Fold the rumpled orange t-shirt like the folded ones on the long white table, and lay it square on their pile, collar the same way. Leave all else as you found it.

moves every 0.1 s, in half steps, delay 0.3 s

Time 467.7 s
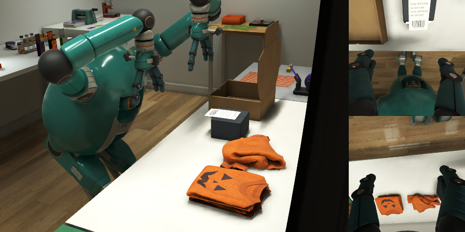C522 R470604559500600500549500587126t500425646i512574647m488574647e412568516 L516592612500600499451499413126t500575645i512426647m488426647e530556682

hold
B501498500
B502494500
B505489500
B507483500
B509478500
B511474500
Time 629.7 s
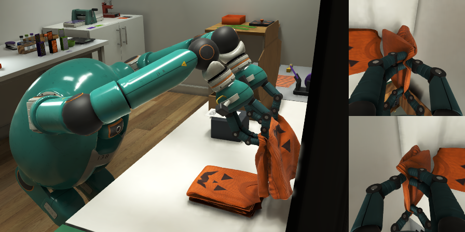C522 R542599462557580482429559538000t500492642i512509644m488509644e442581457 L555599489549581467575442469000t500505642i512493645m488494645e516573578

hold
hold
hold
hold
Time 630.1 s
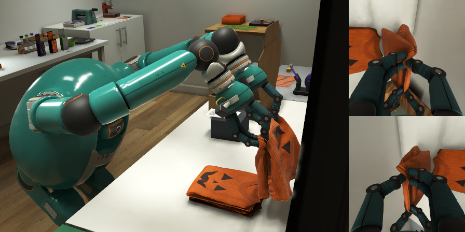C522 R542599462557580482429559538000t500492642i512509644m488509644e442581457 L555599488549580467575441469000t500505642i512493645m488494645e516573579

hold
hold
hold
hold
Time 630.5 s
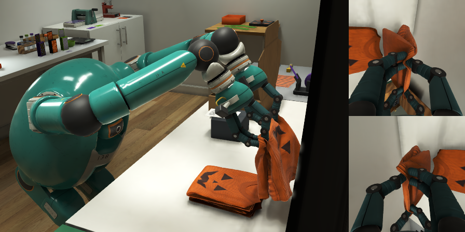C522 R542599462557580482429559538000t500492642i512509644m488509644e442581457 L555599488549580467575441469000t500505642i512493645m488494645e516573579

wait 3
R496506501 L497506500
R493512501500502500500 L494512500
R490514501 L491516502
R488514502 L490516503500502500500
R487514503 L490514503
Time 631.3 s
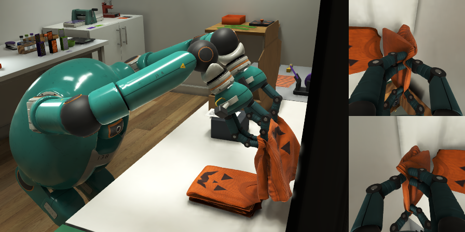C522 R541600462557580481429559539000t500492642i512509644m488509644e441581456 L554600488549580467575441469000t500505642i512493645m488494645e517574579

R487516506 L488514505
R485516504 L485514507
R482514507 L484514509
R481514511 L479514510e506494513
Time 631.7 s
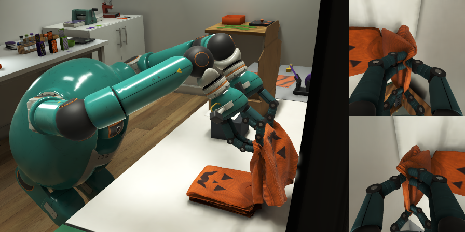C522 R539604463557580481429559539000t500492642i512509644m488509644e438583454 L552604489549580466575441469000t500505642i512493645m488494645e519575581

R478514511 L478516511
R476514512 L476514512
R476514512 L475516513
R476514512 L478516514
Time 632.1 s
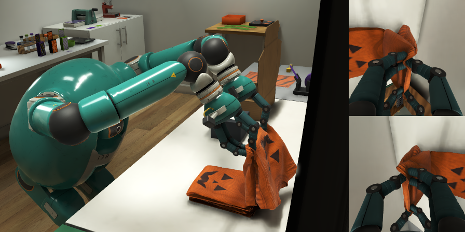C522 R534607465557580481429559539000t500492642i512509644m488509644e435584452 L547607491549580466575441469000t500505642i512493645m488494645e520574584

R476516512 L478516514501500502500
R478518511e481496493 L476518512
R479520512e481498493 L479518512
R479518512 L479520512
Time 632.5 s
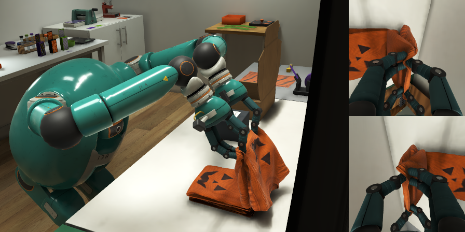C522 R529610467556580481429559539000t500492642i512509644m488509644e431585449 L542610494549580466575441469000t500505642i512493645m488494645e522575587

R479522512 L479522512
R479522512 L479522512499500498500
R479522512502500499500 L479522512
R479522512500500497500 L479522512
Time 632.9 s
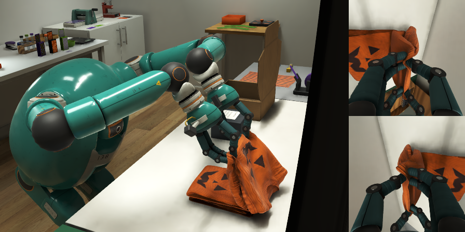C522 R524615470556580481429559539000t500492642i512509644m488509644e427586448 L537615497549581467575442468000t500505642i512493645m488494645e524576589

R478524511 L478524511
R479524510 L478524511502500499500
R481522511 L479522512500500497500
R481522511 L479522512
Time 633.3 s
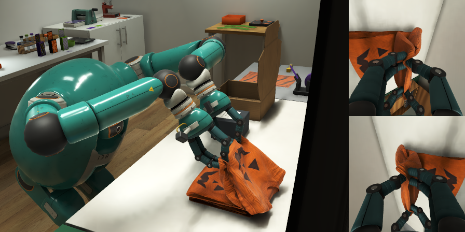C522 R519620473558580481430560539000t500492642i512509644m488509644e423587446 L532620499549580466574441469000t500505642i512493645m488494645e525577590

R479524512499500498500 L479522512
R479524512 L479522512502498499500
R479522510499498498500 L479524512
R481522511 L479524510
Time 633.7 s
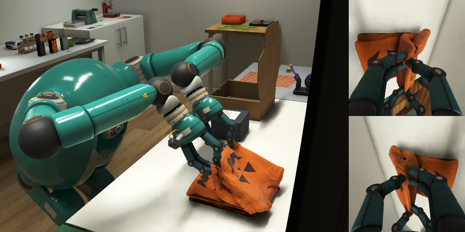C522 R515625475558579481430560539000t500492642i512509644m488509644e420589445 L528625502551579466574440469000t500505642i512493645m488494645e526579591

R481522511 L481522511500500497500
R482520510 L482520510
R484518509 L484520509
R485518507 L486518509
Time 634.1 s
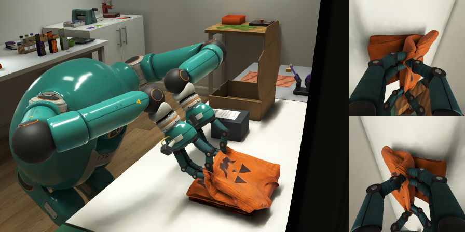C522 R511630478559579481430561538000t500492642i512509644m488509644e417590444 L523630504552579467573439469000t500505642i512493645m488494645e526580590

R488516508 L486516509e499498498
R488514508 L488514508
R490514506 L490512506
R491514505499500498500 L491512505
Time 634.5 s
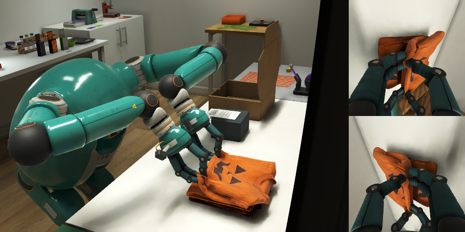C522 R507634480559579481430561538000t500492642i512509644m488509644e415592443 L520634506552579467573439469000t500505642i512493645m488494645e526581590

R493512504 L491512505
R494506502
hold
hold
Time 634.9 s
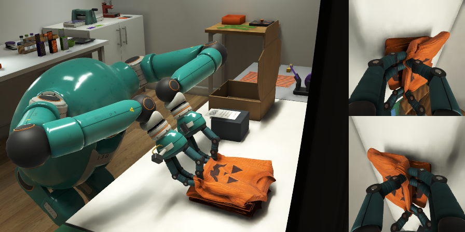C522 R505637481559578480431562538000t500492642i512509644m488509644e414593443 L518637507552579467573439469000t500505642i512493645m488494645e526582589

hold
L500500500
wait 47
R498502501 L498502501499498498500
R494504502499500496500 L494504502497498497500
R493504504 L493504504499500496500
R494504502499500496500 L493504504499500496500
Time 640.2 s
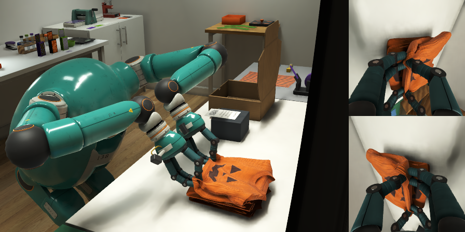C522 R505637481559578480431562538000t500492642i512509644m488509644e414593443 L518637507553578467573439470000t500505642i512493645m488494645e526582589

R495504504497500497500 L494504502497500497500
R494504502497500497500 L494504502497500497500
R493504504498500494500 L494504502499500496500
R494504502t500522487 L493504504499500496500
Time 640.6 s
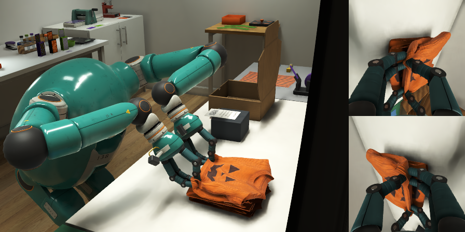C522 R504638481561576479433564537000t500492642i512509644m488509644e413593442 L516638508555576466571436471000t500505642i512493645m488494645e526583588

R497502503t500516492i500487495m500487495 L494504502t500486493i500514494m500513494
R498500501t500501500i500500499m500500499 L497502503t500500499i500501499m500500499
R497502503t500491503i500508502m500508502 L497502503t500512504i500491502m500489502
R494504502t500489503i500509502m500509502 L494504502m500491502
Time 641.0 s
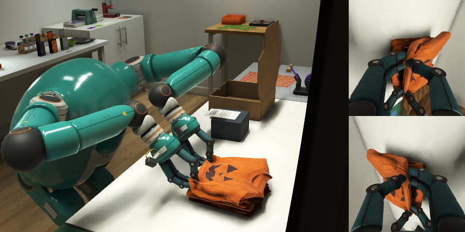C522 R503639482564574478435567536000t500492642i512509644m488509644e412594442 L515639509557574465569434472000t500505642i512493645m488494645e526583588

R494504502t500484503i500513502m500513502 L493504504t500518503i500485501m500484501
R494504502t500493501i500510502m500506501 L493506504t500507501i500490501m500494501
R494506502500500500500t500492500i500516501m500511500 L494508502500500500500t500509500i500482501m500487501
R494508502t500496499i500516501m500510500 L496508501i500483501m500490501
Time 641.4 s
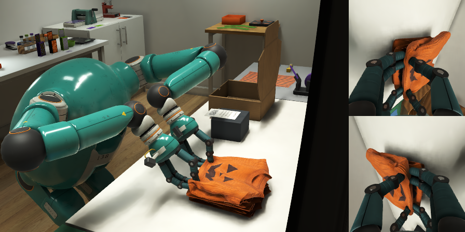C522 R502639482564574478435567536014t500483645i512513645m488516646e412594442 L514639509557574465569433472012t500516645i512488646m488486646e526583587

Rt500497500i500516502m500510501 Lt500504500i500482502
R500502500t500499500i500503501m500502501 Lt500501500i500490501m500499500
Ri500496500m500498500 Li500502501m500502500
Li500507500
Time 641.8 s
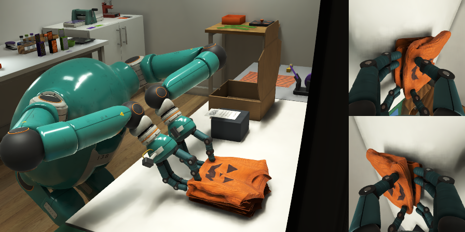C522 R500640483564574478435567536036t500474645i512528646m488526646e411594442 L513640510557574465569433472036t500526645i512473646m488473647e525584587

R500496500t500498500i500498500m500500499 L500496500t500502500i500505500m500499500
R497478503m500501500 L495480504
R492460506t500497500i500502500m500503500 L492460506t500503500i500498500m500497500
R491454505 L493454504
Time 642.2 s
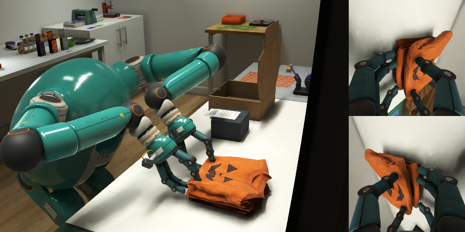C522 R500640483564574478435567536036t500473646i512527647m488526647e411594442 L513640510557574465569433472037t500527646i512472647m488474647e525583587

R495456504500502500500t500497500i500503500m500504500e495474504 L494456502500502500500t500503500i500497500m500497500e494470508
R498462501504508502500 L498462501503508500500
R500466500511514504500t500498500 L501466502506514500500t500502500
R503470497514516504500 L504472502507518499500
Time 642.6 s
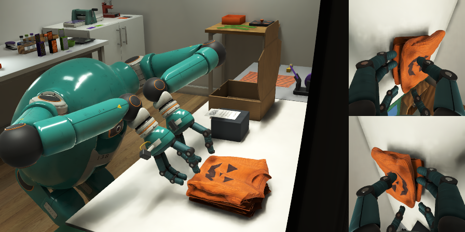C522 R499632484564574478435567536041t500470646i512529647m488529646e410589443 L511632510557574465569433472042t500530646i512471647m488471647e524578588

R506474492514518507500 L507474499507522499500
R511476488514522507500 L516476500508524501500
R516478484515522506500 L524478501508524501500
R519480479518522506500 L528478500508524501500
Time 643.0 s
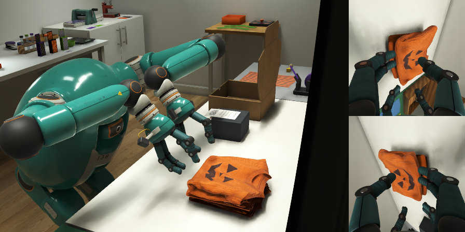C522 R499625484559577478437562548045t500468646i512530647m488531646e413586444 L512625511553576462565435461045t500532646i512469647m488470647e525575593

R522482473518524506500 L531480500510526499500
R524482472518526506500 L534482500510528499500
R525484471519528507500 L537484500511530501500
R525486471519528507500 L537486497511530501500
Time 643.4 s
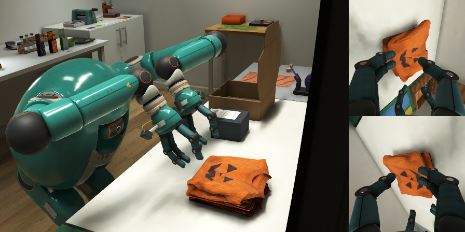C522 R502620480551583479444551565046t500468646i512530647m488531646e417585445 L517620511545579458557438445045t500532646i512469647m488470647e528574601

R526490472519528507500 L537490497511530501500
R523494475519528507500 L534492497511530501500
R523496478519528507500 L531494497510532499500e503500513
R523498481519528507500 L527498495510532499500e504506507
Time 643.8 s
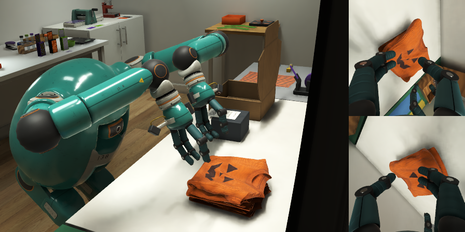C522 R508617473542589482457537582046t500468646i512530647m488531646e423585447 L525617510535583456543444429045t500532646i512469647m488470647e530576606

R521500482519528507500 L525500495511532501500e503510497
R520500483519528507500 L525502495513532500500
R520500483519528507500 L525498495512532498500
R521500485519528507500 L525500495510530499500
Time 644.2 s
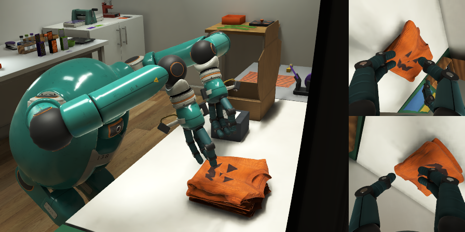C522 R513616469533594488475521594046t500468646i512530647m488531646e429585449 L531616510524586455524450417045t500532646i512469647m488470647e531577608

R521502485519528507500e524494513 L523502493511530501500
R518502485519528507500 L523502493511530501500
R518502485519526507500 L523500493510530499500
R521502485518526506500 L525502495510528499500
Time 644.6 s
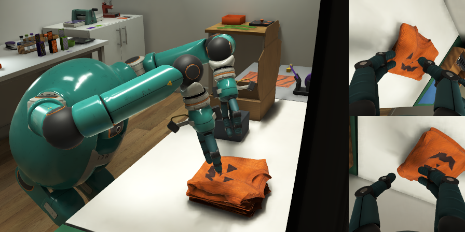C522 R517616466525597496495505600046t500468646i512530647m488531646e435585452 L536616509514590459503458409045t500532646i512469647m488470647e531579605

R521504485518526506500 L523502493510526499500
R518504485518524506500 L524502491510526499500
R518504487515522506500 L521502490510524499500
R518504487512520505500 L522504492507522499500
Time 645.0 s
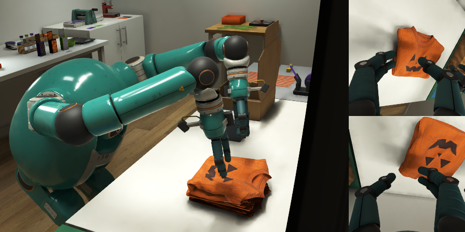C522 R522616462520598506516491598046t500468646i512530647m488531646e441585455 L541616508505593464483466408045t500532646i512469647m488470647e530581599

R518506487512520505500 L522506492507522499500
R518508487514518504500 L521506490507520499500
R518508487511516504500 L518506490507516499500
L510504497504510499500
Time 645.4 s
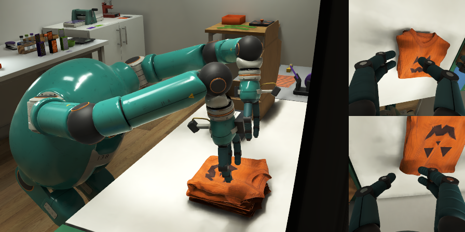C522 R526617460517597515532480592046t500468646i512530647m488531646e447586458 L546617506498595470466472410045t500532646i512469647m488470647e527582591

R504500499501502502500
hold
hold
R501510504496500501500t500499500i500502500m500501500 L508512501491496505500t500499500i500501500
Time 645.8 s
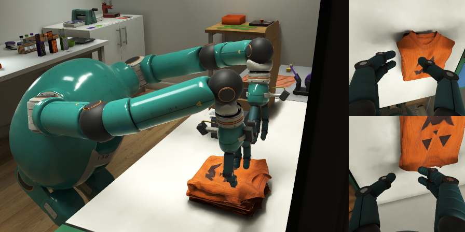C522 R529618458516597520541475588046t500468646i512530647m488531646e450586461 L549618505496597475457475413045t500532646i512469647m488470647e525582586

R502518512492502506500t500498500m500502500 L513524502485492510500m500501500
R503522516491502508500i500502500 L514528507482492513500t500496499i500504499m500504499
R504520515491502508500t500498500i500502500m500502500 L511526504481492511500t500498500i500502500m500502500
R503520510491502508500t500498500 L510524502481492511500t500496499i500504499m500504499
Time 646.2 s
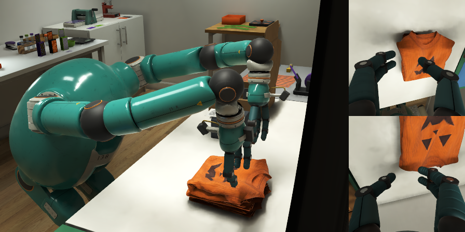C522 R529620458515597518542477588047t500468646i512531647m488531646e451587462 L550620505494595471459471413045t500532646i512470647m488470647e527585590

R502518509491502508500t500498500i500503500m500502500 L508524504481492511500t500499500i500501500m500501500
R502518509492502509500t500498500 L505524503481492511500t500497500i500503500m500503500
R502518509492502509500t500498500m500503500 L504524502483492511500t500501500i500499500m500499500
R501516507491502508500t500498500m500502500 L504522502486492509500t500497500i500502500m500503500
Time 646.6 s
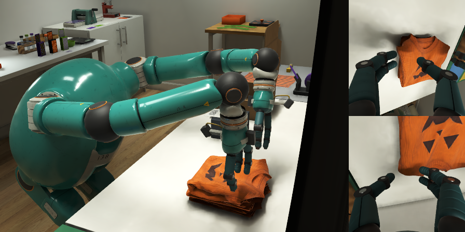C522 R530624461509599511545486588051t500466646i512533647m488533646e453588463 L552626505488589457468455417038t500528645i512473646m488473646e532592599

R501516504492502506500i500501500 L501522502488494505500t500500501i500500501m500500501
R501516502495502504500 L500520500490496503500t500497500i500503500m500503500
R500518500 L502518499491498505500t500501500i500500501m500501500
R499518498 L502516499491496505500t500499500i500501500
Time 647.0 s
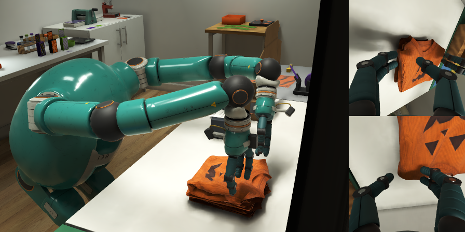C522 R530628463503600504547495588055t500463645i512535647m488536646e456589466 L553631505486583446476444421035t500527645i512474646m488474646e535598606

R499516498 L500512500491496505500t500501500
R500514500 L499508498494498502500
R500514500 L496504495
R500514500 L495502494
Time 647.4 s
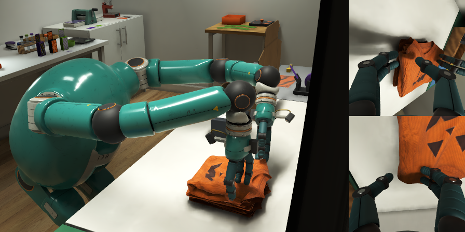C522 R530632462502600503547497588055t500463645i512535647m488536646e456591465 L553634505485578439480437425034t500526645i512475647m488475647e536602610

R500512500e497500497 L495502491
R500512500e497496497 L494500490t500499500
R500512500e502502499 L494500490
L496500493
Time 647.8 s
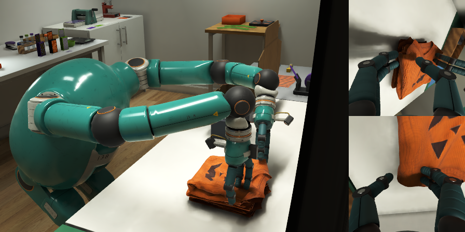C522 R530635463502600503547496588055t500463645i512535647m488536646e455592464 L553635504484577438481436426034t500527645i512475647m488475647e536603609

hold
hold
hold
R503502503495500504500i500499500 L500502500507500499500i500501500m500501500
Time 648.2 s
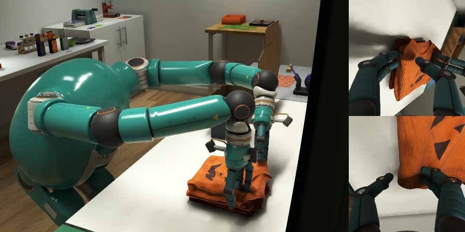C522 R530637463502600503547496588055t500463645i512535647m488536646e455592464 L552635502484577438481436426034t500526645i512475647m488475647e536603608

R502500506488500508500t500506499i500495499m500496500 L499502498516500497500t500496499i500504499m500504499
R504500507485500507500t500503500i500496500m500497500 L499500496519500495500t500497500i500503500m500503500
R504500507487500506500t500506499i500495499m500495499 L499502496519500495500t500494499i500505499m500504499
R502500506491500505500t500516497i500488498m500488498 L497502497517500496500t500498500i500502500m500502500
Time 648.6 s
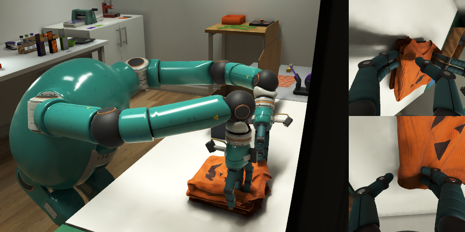C522 R530637463500600500547500588055t500463645i512535647m488536646e457592466 L552635502485579441481439423033t500526645i512475647m488476647e535601605

R502502506t500504500i500496500m500496500 L499502496519500495500t500495499i500505499m500504499
R504502505t500501501i500497501m500497501 L499502496519500495500t500487496i500510497m500511497
R504500505t500506500i500495500m500495500 L499500496519500495500t500479491i500517494m500517494
R504500505502500499500t500520493i500485496m500485496 L500502497519500495500t500480491i500517494m500517494
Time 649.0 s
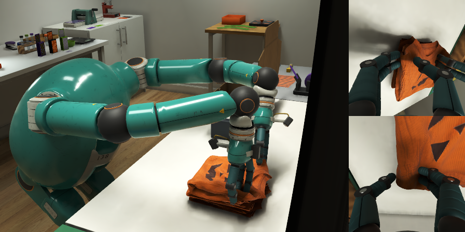C522 R531637464496600492547509588035t500475644i512526645m488527645e459591469 L551636502488587453479451415024t500521645i512480646m488480646e532597597

R504502505t500531486i500477492m500477492 L497502497516500494500t500488495m500511497
R501502504i500479493m500479493 L497502497510500497500t500492497i500508498m500508498
R502500506t500512496i500487497m500487497 Lt500493498i500507498
R504500505t500507499i500491498m500491498 L500500497i500507498m500507498
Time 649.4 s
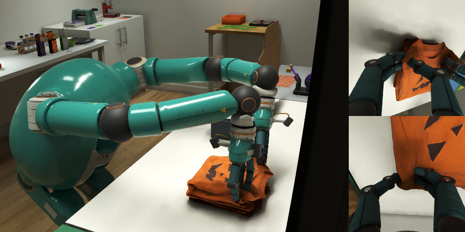C522 R531637465496600493547508588013t500487641i512517644m488518644e460591469 L551637501491594466477465409001t500508640i512490643m488490643e529594589

R504500505 L499500496t500491496i500508497m500509497
R502500506t500508498i500491497m500491497 L496500495500502500500t500490496i500509497
R502502506t500510496i500490496m500489496 L497500497t500488494i500511495m500512495
R502502506t500512494i500488495m500487495 L497500497t500485492i500514494m500514494
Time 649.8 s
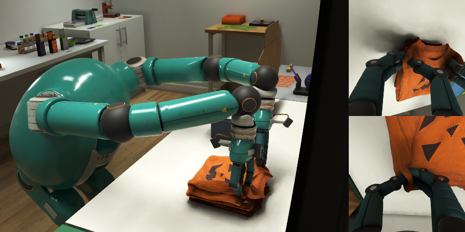C522 R532637466496600493547508588000t500494640i512510644m488512644e460591470 L551637501492595469477468408001t500508642i512490644m488490645e528593587

R504500505502500499500t500515492i500484493m500484493 L499500496t500482490i500517492m500517492
R504500505t500518490i500482492m500482492 L499500496t500479488i500519491m500519491
R501502504t500519489i500481491m500481491 L497502497500502500500
R502502506 Lt500478487m500520490
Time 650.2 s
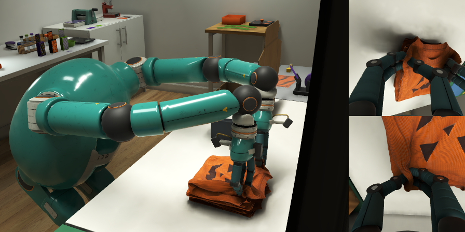C522 R532637468497600493547508588000t500494640i512511644m488512644e461591470 L550637500492595469476468408000t500508642i512491644m488490645e527593586

Rm500480491 L499500498i500519490
R503500503t500519489 L499500498
Ri500481491
hold
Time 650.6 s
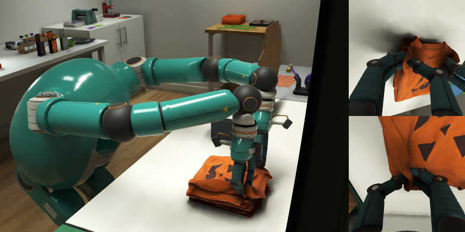C522 R533638469497600493547507588000t500495641i512510645m488512645e461592471 L550637499491595469475468409000t500507642i512491645m488491645e527593586

hold
Rt500520488
Ri500481490
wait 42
R499494498509500495500 L500494497496502501500
R499486498516500491500 L499486496494506502500
R499486496518500490500 L498484494494506502500
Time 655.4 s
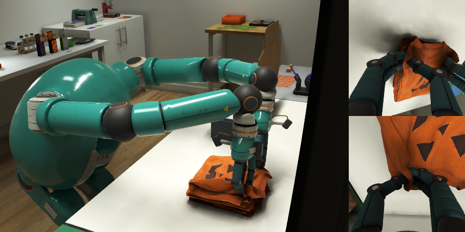C522 R533637469497600493547507588000t500495641i512510645m488511645e461591471 L550637499491595469475468409000t500507642i512491645m488491645e527593586

R499490496518500490500m500480490 L498488494491506502500
R499492496521500490500 L499492493491506502500
R499494498521500490500 L499496493494506502500
R498498494518500490500 L496500493494506502500
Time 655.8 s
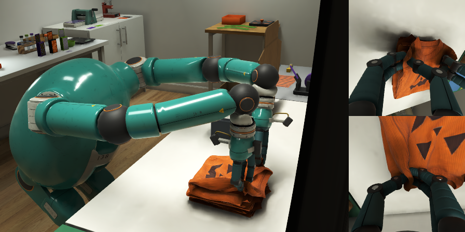C522 R533635469504600506547493588000t500495641i512510645m488511645e458592467 L549634498488593464472462412000t500507642i512491645m488491645e528593587

R498502494518498490500i500480490 L498502491494504502500
R497502497519498489500 L498504491496504501500
R497504497518500490500 L498504491496504501500
R499506496518500490500 L499504493496504501500
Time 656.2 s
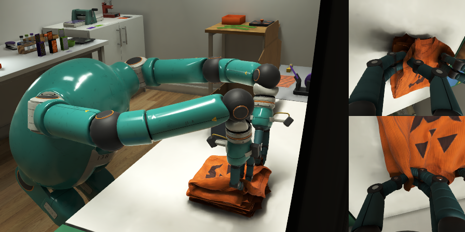C522 R533634468511597521545476586000t500495641i512510645m488511645e454595463 L549634496485591460469458415000t500507642i512491645m488491645e528594586

R499506498518498490500e484510484 L498506494497504503500
R497506497512498495500 L499506496
R499506498 L499508498
R501510502 L500510500
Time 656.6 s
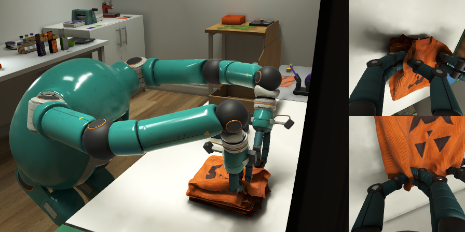C522 R533635468518592534542461582000t500495641i512510645m488512645e450598459 L548635495483589458467455417000t500507642i512491645m488491645e527596586

R501510502497500500500t500519489 L501510502i500519491m500519491
R500504500488500505500t500513494i500486494m500485494 L501504502509500495500t500485492i500514494m500514494
R499498498478500511500t500498501i500498499m500497499 L503500503521500490500t500500499i500501499m500501499
R497496497478500511500t500487504i500507501m500505501 L502498506524500491500t500510503i500492502m500492502
